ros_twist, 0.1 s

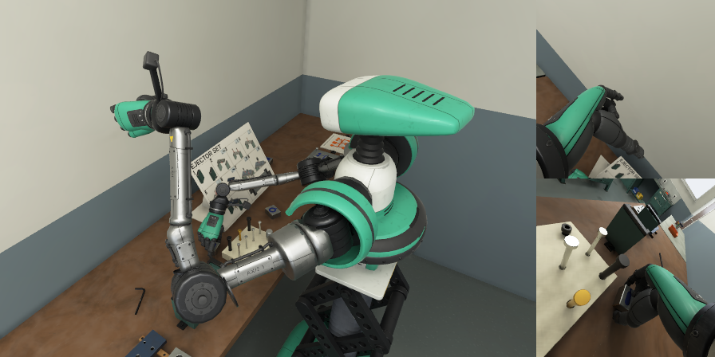R 469 108 865, 8 4 -100, -25 97 2, 35, tips 15 12 124, 15 81 125, 6 44 75, -10 40 65, -22 39 59. L 493 269 1479, 65 -73 -21, -71 -68 18, 72, tips 15 12 123, 16 -106 124, 6 -43 75, -10 -40 66, -21 -39 60. Base. Camera -153 745 1789, 43 -70 -57, -85 -52 0

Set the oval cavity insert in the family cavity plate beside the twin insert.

right_twist: {linear: {x: -0.007, y: -0.001, z: 0.010}, angular: {x: 0.00, y: 0.00, z: 0.00}}
right_gripper: {position: 0.033}
right_thumb: {thumb_x: -0.001, thumb_y: 0.041, thumb_z: 0.000}
right_index: {index_x: 0.000, index_y: -0.033, index_z: 0.000}
right_middle: {middle_x: 0.000, middle_y: 0.000, middle_z: 0.000}
right_ring: {ring_x: 0.000, ring_y: 0.000, ring_z: 0.000}
right_little: {little_x: 0.000, little_y: 0.000, little_z: 0.000}
left_twist: {linear: {x: 0.000, y: 0.000, z: 0.000}, angular: {x: 0.00, y: 0.00, z: 0.00}}
left_gripper: {position: 0.071}
left_thumb: {thumb_x: 0.000, thumb_y: 0.000, thumb_z: 0.000}
left_index: {index_x: 0.000, index_y: 0.000, index_z: 0.000}
left_middle: {middle_x: 0.000, middle_y: 0.000, middle_z: 0.000}
left_ring: {ring_x: 0.000, ring_y: 0.000, ring_z: 0.000}
left_little: {little_x: 0.000, little_y: 0.000, little_z: 0.000}
cmd_vel: {linear: {x: 0.000, y: 0.000}, angular: {z: 0.00}}
